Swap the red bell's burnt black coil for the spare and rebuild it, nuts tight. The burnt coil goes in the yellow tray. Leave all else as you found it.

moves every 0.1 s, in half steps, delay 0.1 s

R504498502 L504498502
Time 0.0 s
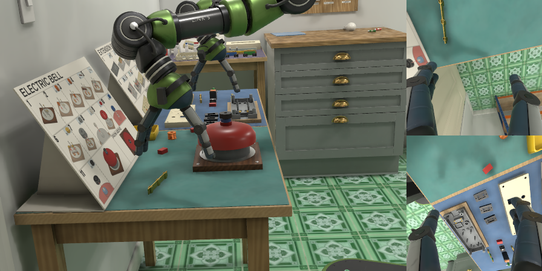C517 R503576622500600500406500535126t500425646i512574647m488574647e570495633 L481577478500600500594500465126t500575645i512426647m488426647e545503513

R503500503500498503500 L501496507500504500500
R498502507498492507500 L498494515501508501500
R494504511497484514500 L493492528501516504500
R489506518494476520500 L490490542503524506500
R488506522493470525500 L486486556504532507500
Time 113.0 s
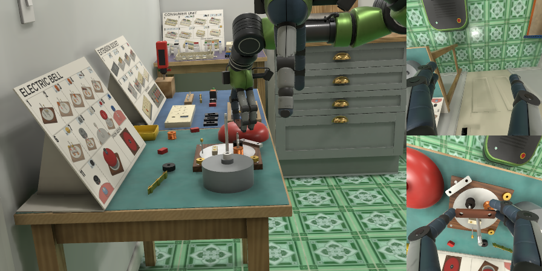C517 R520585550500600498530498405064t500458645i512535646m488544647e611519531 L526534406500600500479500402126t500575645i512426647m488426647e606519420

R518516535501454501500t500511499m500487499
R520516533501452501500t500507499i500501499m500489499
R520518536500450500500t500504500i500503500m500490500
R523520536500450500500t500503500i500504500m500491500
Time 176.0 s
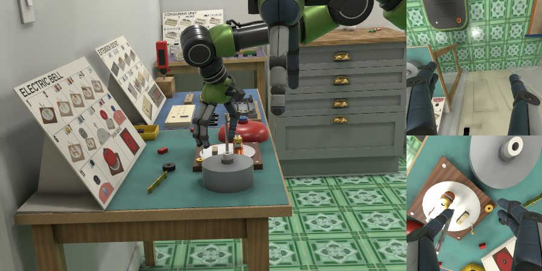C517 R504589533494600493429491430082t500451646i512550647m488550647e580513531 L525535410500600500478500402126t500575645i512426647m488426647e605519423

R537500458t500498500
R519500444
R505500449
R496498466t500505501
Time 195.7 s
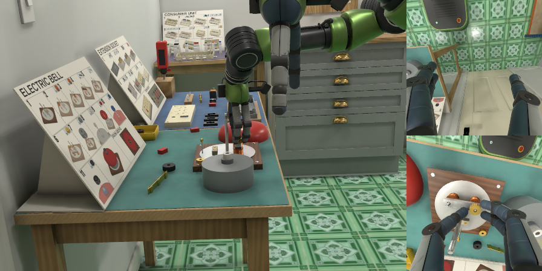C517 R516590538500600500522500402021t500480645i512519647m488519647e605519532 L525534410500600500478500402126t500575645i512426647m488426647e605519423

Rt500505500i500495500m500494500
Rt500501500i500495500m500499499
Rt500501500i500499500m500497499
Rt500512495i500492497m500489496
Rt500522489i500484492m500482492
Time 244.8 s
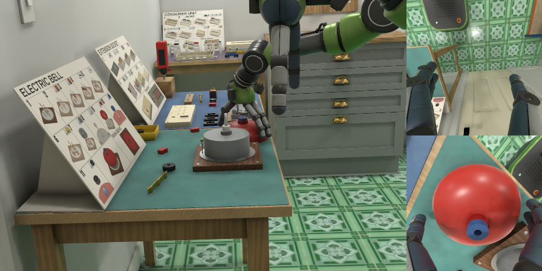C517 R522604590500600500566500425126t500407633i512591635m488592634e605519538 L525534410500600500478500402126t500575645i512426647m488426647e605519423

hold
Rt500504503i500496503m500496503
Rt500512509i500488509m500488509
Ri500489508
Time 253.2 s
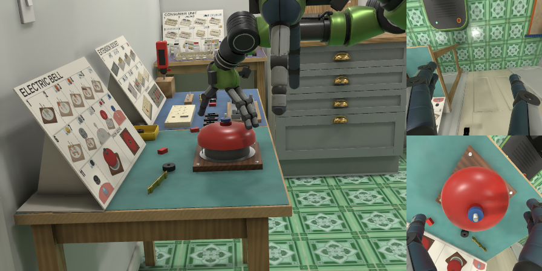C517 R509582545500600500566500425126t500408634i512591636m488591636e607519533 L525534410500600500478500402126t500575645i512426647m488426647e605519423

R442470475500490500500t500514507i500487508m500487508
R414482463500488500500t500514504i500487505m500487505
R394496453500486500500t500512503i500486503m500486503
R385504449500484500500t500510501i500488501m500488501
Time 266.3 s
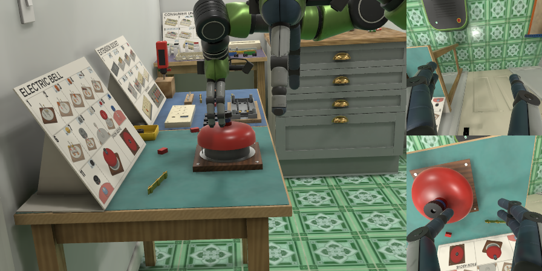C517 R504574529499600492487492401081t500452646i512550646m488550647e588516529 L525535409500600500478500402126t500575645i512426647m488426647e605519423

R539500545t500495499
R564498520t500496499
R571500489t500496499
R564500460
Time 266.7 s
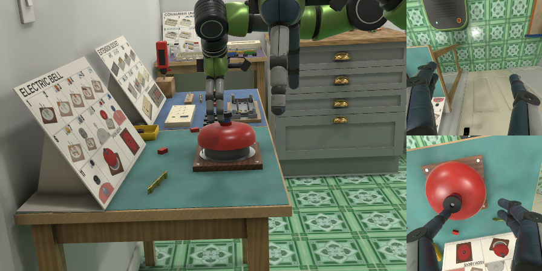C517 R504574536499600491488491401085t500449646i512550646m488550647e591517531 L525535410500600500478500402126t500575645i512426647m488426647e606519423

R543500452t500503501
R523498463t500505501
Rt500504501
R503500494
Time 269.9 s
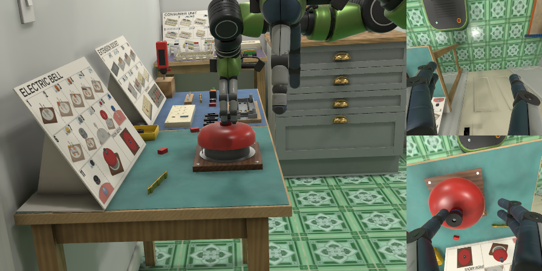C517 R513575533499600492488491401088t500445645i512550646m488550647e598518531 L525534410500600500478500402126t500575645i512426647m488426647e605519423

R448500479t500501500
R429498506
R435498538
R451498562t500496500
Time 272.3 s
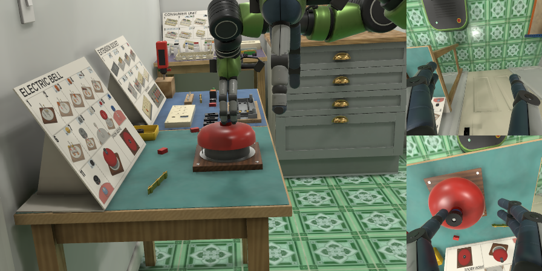C517 R512575534499600492487491401090t500443645i512550646m488550647e597518531 L525534410500600500478500402126t500575645i512426647m488426647e605519423

R506500486t500502500
Rt500499500
hold
hold
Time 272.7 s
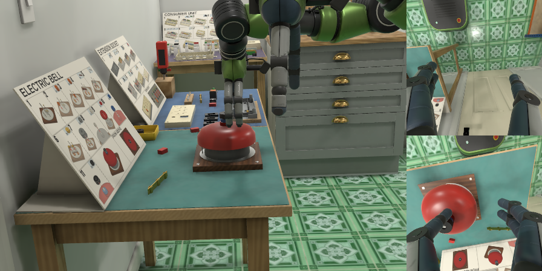C517 R515575528499600492487492401083t500450646i512550646m488550647e599518531 L525535409500600500478500402126t500575645i512426647m488426647e605519423

R504500516501500499500t500509500i500491500m500492500
R506500533504500499500t500511500i500488500m500488500
R505502553507500499500t500511500i500488500m500488500
R504504564510500499500t500511500i500488500m500488500
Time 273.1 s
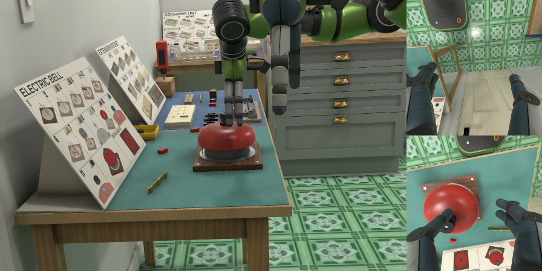C517 R515575530499600492487492401073t500455646i512544646m488545647e599518531 L525534409500600500478500402126t500575645i512426647m488426647e605519423

R494504568510500499500t500504500i500498500m500498500
R483504564510500499500t500511498i500492499m500492499
R470502550508500500500t500503500i500497500m500497500
R466502534506494500500t500505500i500495500m500495500
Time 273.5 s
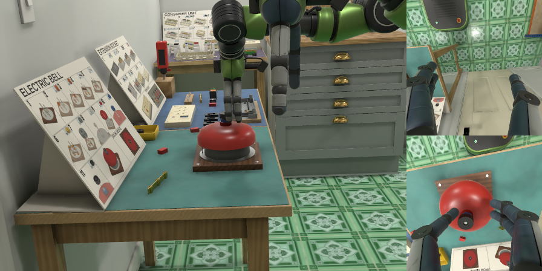C517 R514576541500600497487497401055t500464646i512536646m488536647e598518532 L525534410500600500478500402126t500575645i512426647m488426647e605519423

R472500517504460502500t500507499i500495499m500495499
R486500508501422501500t500521494i500484497m500484497
R497498503501390501500t500504500i500497500m500497500
R503498500501376501500t500495501i500502501m500502501
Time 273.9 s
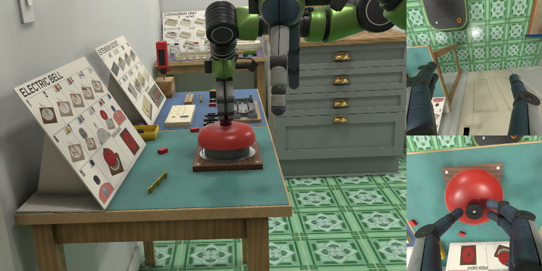C517 R509576545500600499504499400037t500474644i512528645m488528646e596518532 L525535410500600500478500402126t500575645i512426647m488426647e605519423

R503498500500372503500t500488503
R500498500500378503500t500492502
R499498501500410503500t500497500
hold
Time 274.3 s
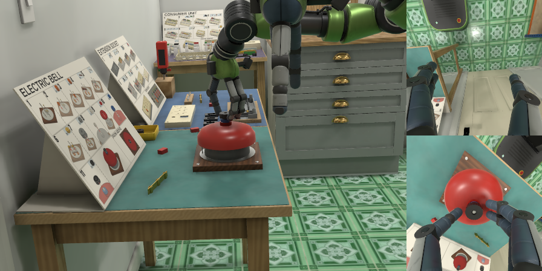C517 R510576545501600499567499426044t500469646i512529646m488529646e607519533 L525534410500600500478500402126t500575645i512426647m488426647e605519423

hold
Rt500501500
hold
hold
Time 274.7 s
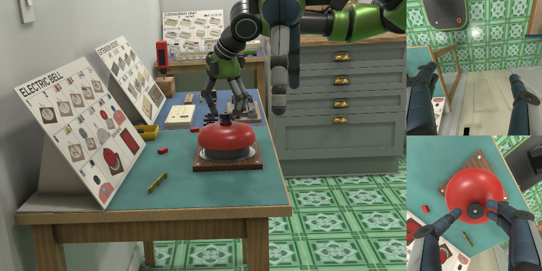C517 R509576545500600500582500442044t500468645i512529646m488530647e610519533 L525535410500600500478500402126t500575645i512426647m488426647e605519423

Rt500507500i500492500m500492500
Rt500512500i500489500m500488500
Rt500512500i500489500m500488500
Rt500512500i500488500m500488500
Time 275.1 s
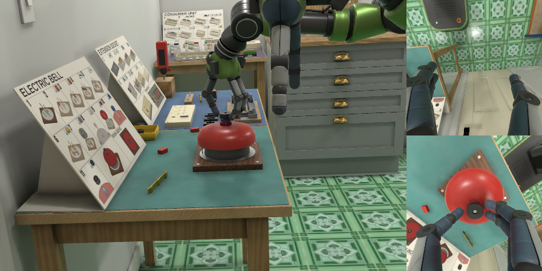C517 R509576545500600500581500442033t500474645i512524646m488525647e610519533 L525534410500600500478500402126t500575645i512426647m488426647e605519423

Rt500504499i500496499m500497499
Rt500515493i500488495m500488495
Rt500526485i500479490m500480490
Rt500529484i500477490m500478490
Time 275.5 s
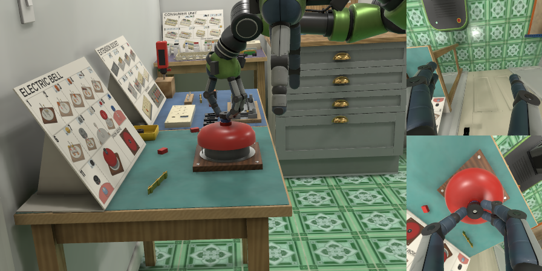C517 R509576545500600500581500442022t500480645i512519646m488518646e610519533 L525534410500600500478500402126t500575645i512426647m488426647e605519423

R503498500500522500500t500529485i500476490m500477490
R504496499501560501500
R504496499501596501500
R504496499501618501500
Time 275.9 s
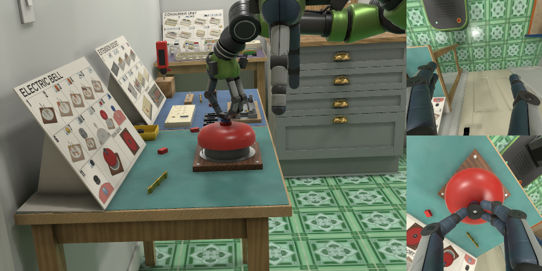C517 R509577545500600499571499429020t500481644i512519646m488518646e609519533 L525534410500600500478500402126t500575645i512426647m488426647e605519423

R504496499501628501500
R504496499500630500500
R504496499501610499500
R504496499501572499500
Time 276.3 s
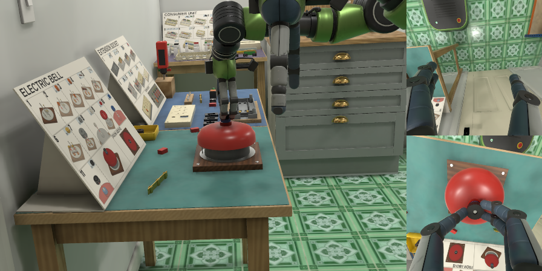C517 R509577545499600499518499402020t500481644i512519646m488518646e600518533 L525534410500600500478500402126t500575645i512426647m488426647e605519423

hold
hold
hold
hold
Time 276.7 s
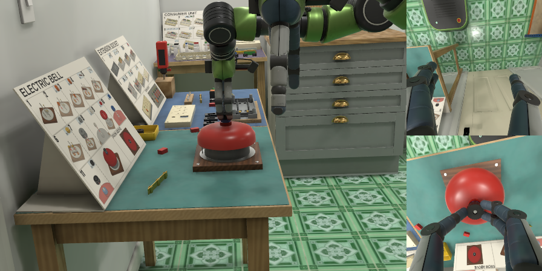C517 R510577545500600500488500401020t500481644i512519646m488518646e594517532 L525534410500600500478500402126t500575645i512426647m488426647e605519423

Rt500522490i500482493m500483493
Rt500508497i500494498m500494498
Rt500499500i500501500m500501500
Rt500498500i500502500m500502500
Rt500497500i500503500m500503500
Rt500497500i500504500m500504500
Rt500491500i500508500m500510500
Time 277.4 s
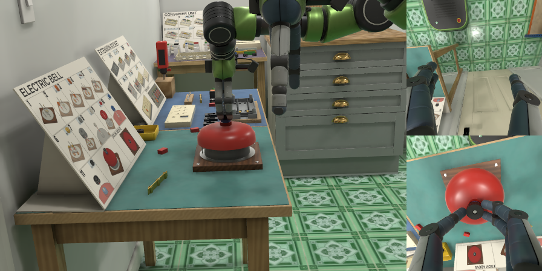C517 R510576545500600500487500401026t500478645i512521646m488520646e594517532 L525534410500600500478500402126t500575645i512426647m488426647e605519423

hold
Rt500494500i500506500m500506500
Rt500498501
R501498501500494500500
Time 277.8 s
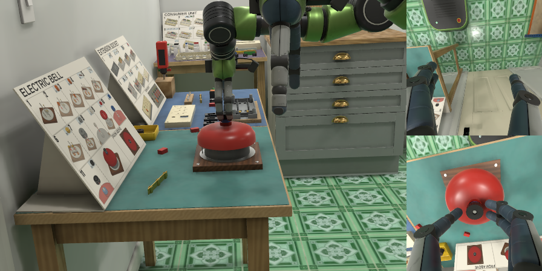C517 R510576545500600500487500401041t500470645i512528646m488529646e594517532 L525534410500600500478500402126t500575645i512426647m488426647e605519423

R500500500500456500500
R500500500500412500500
R503500500500376500500
R503498500501370501500
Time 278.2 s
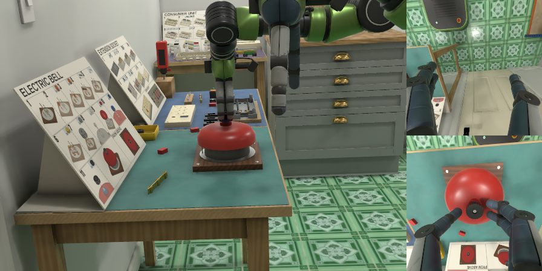C517 R509576545500600499506499400044t500469646i512530646m488530646e597518532 L525535410500600500478500402126t500575645i512426647m488426647e605519423

R503496503503402503500
hold
hold
hold
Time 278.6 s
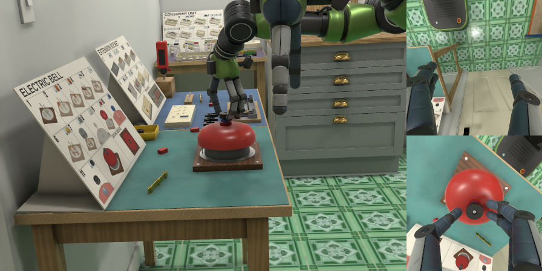C517 R510576545500600500560500420044t500469646i512530646m488530646e606519533 L525534410500600500478500402126t500575645i512426647m488426647e605519423

hold
hold
Rt500509500i500492500m500492500
Rt500512500i500489500m500489500
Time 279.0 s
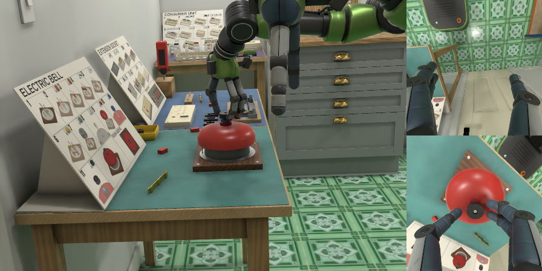C517 R509576545500600500562501422044t500469646i512530646m488530646e607519533 L525535410500600500478500402126t500575645i512426647m488426647e605519423

Rt500512500i500489500m500489500
Rt500512500i500488500m500489500
Rt500503499i500499500m500499500
Rt500514494i500491497m500491497
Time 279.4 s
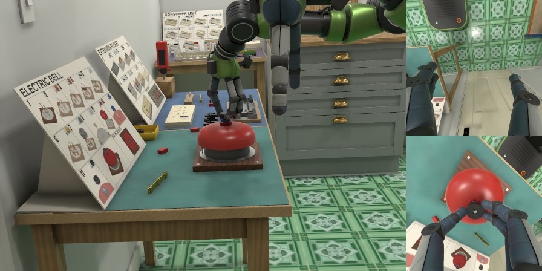C517 R509576545500600500562501421025t500479646i512521647m488521647e607519533 L525534410500600500478500402126t500575645i512426647m488426647e605519423

Rt500525487i500482492m500482492
Rt500530483i500477490m500477490
R503500497499522499500t500529484
R503500497499566499500t500530484i500476490m500476490
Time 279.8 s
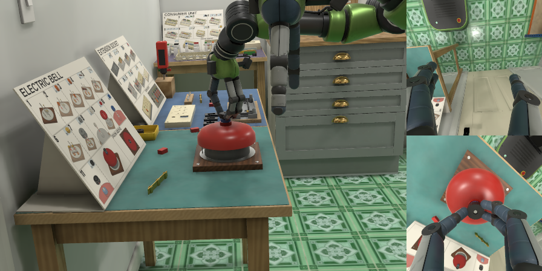C517 R509576545500600500562500422021t500481645i512520646m488519646e607519533 L525535410500600500478500402126t500575645i512426647m488426647e605519423

R503500497499606499500
R504498496500634500500t500530485
R506498497501620501500
R503498497503580500500
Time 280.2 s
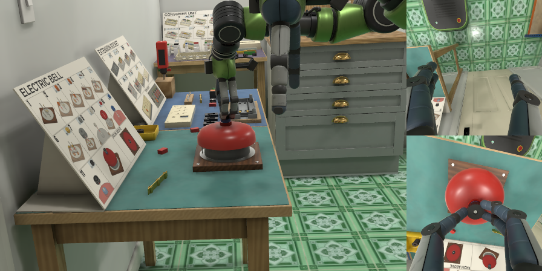C517 R509577545500600499522499403021t500481645i512519646m488519646e600518533 L525534410500600500478500402126t500575645i512426647m488426647e605519423

Ri500481492m500475489
hold
R494498500500506500500
Ri500484493m500473489
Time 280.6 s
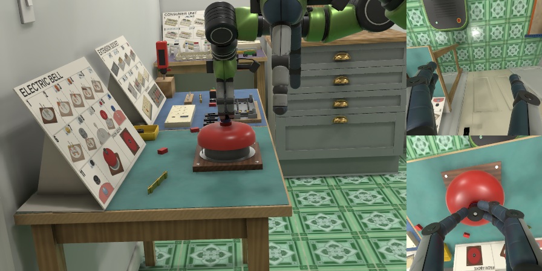C517 R511577545500600500489500401019t500482644i512514645m488521646e595517532 L525534409500600500478500402126t500575645i512426647m488426647e605519423

hold
Rt500523490i500488495m500479492
Rt500508497i500496498m500493498
Rt500499500i500501500m500501500
Rt500498500i500502500m500502500
Rt500497500i500503500m500503500
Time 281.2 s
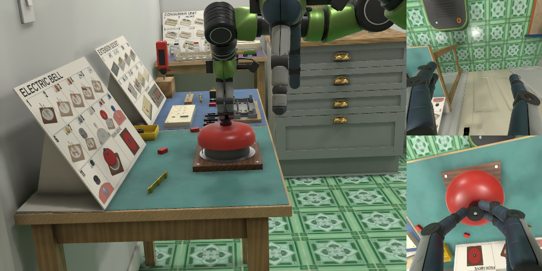C517 R510577545500600500488500401022t500480645i512516645m488522647e594517532 L525534410500600500478500402126t500575645i512426647m488426647e605519423

Rt500497500i500503500m500504500
Rt500487500i500515500m500511500
Rt500477500i500526500m500517500
Rt500482500m500514500
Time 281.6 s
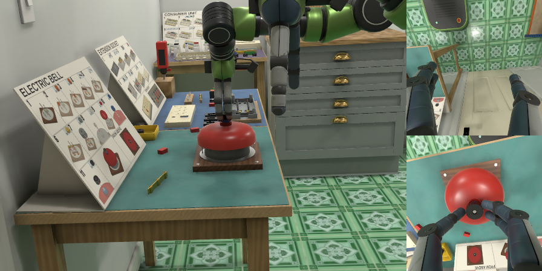C517 R509577545500600500487500401038t500472645i512525646m488529647e594517532 L525535409500600500478500402126t500575645i512426647m488426647e605519423

Rt500490500i500512500
R503498500t500498500
Ri500499501
R503496500
R503484500
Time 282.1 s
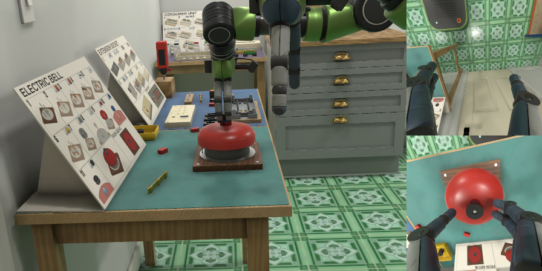C517 R510576545500600500487500401066t500458645i512541646m488540647e594517532 L525534410500600500478500402126t500575645i512426647m488426647e605519423

R503466500i500499500
R509440498500496500500
R521420494500492500500
R549414485500482500500
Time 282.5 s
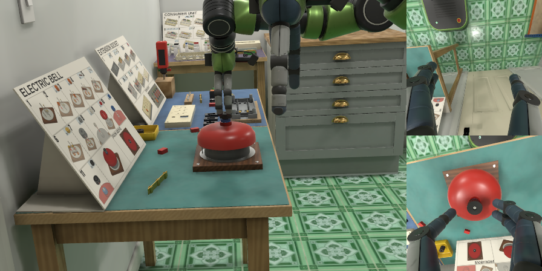C517 R510571545500600500488500401065t500458645i512541647m488540647e594517532 L525534410500600500478500402126t500575645i512426647m488426647e605519423

R577418475500472500500
R600428467500462500500
R615434462500456500500
R616438464500456500500
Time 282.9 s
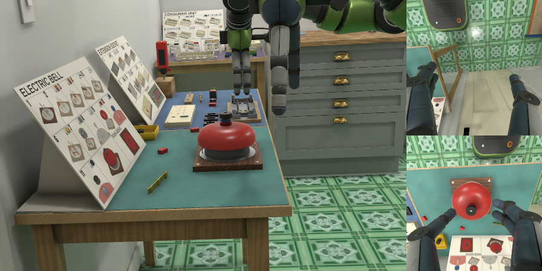C517 R522558541500600500503500400065t500458645i512541647m488540647e604519532 L525535410500600500478500402126t500575645i512426647m488426647e605519423

R610444466500458500500
R589454472499466499500
R566468480499474499500
R539480489499484499500
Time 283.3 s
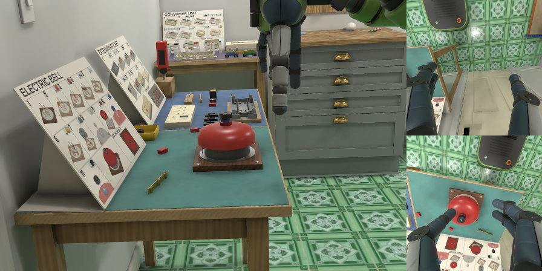C517 R538549536499600500525500403065t500458645i512541647m488540647e623519535 L525534409500600500478500402126t500575645i512426647m488426647e605519423

hold
hold
hold
hold
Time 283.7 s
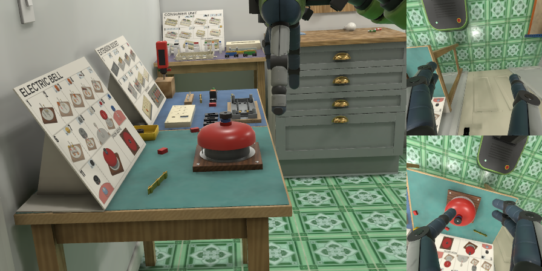C517 R541547535500600499530500405065t500458645i512541647m488540647e627518536 L525534410500600500478500402126t500575645i512426647m488426647e605519423

hold
hold
hold
hold
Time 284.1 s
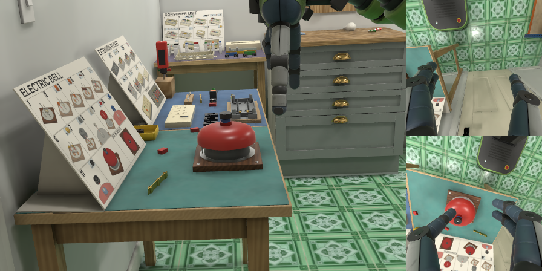C517 R541547535500600499530499405065t500458645i512541647m488540647e627518536 L525534410500600500478500402126t500575645i512426647m488426647e605519423

hold
hold
hold
hold
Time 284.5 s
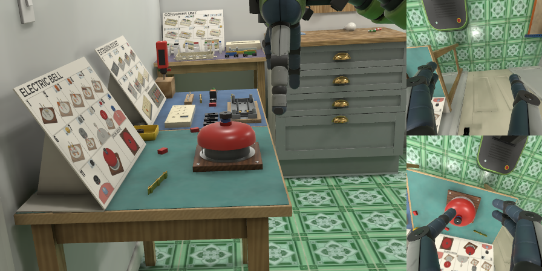C517 R541547535500600499530499405065t500458645i512541647m488540647e627518536 L525534410500600500478500402126t500575645i512426647m488426647e605519423

done
